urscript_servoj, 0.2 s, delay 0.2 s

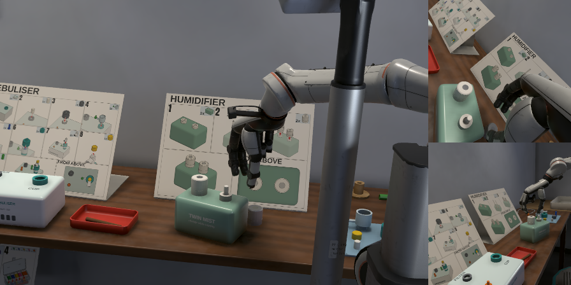R joints -39 -21 124 -34 48 20, 439 265 146, 5 0 -100, 95 31 5, 51, tips 21 30 176, 34 103 178, 9 103 178, -14 57 94, -30 55 85. Torso joints 281. Camera -992 379 688, 95 -2 -31, -1 -100 5
servoj([-0.6886, -0.3654, 2.1655, -0.5959, 0.8410, 0.3501])
rq_move(159)
set_thumb([0.021, 0.030, 0.176])
set_index([0.034, 0.103, 0.178])
set_middle([0.009, 0.103, 0.178])
set_ring([-0.014, 0.057, 0.094])
set_little([-0.030, 0.055, 0.085])
set_torso([0.281])

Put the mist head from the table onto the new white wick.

servoj([-0.4711, -0.2856, 2.2141, -0.1596, 0.6512, -0.1892])
rq_move(158)
set_little([-0.030, 0.056, 0.085])
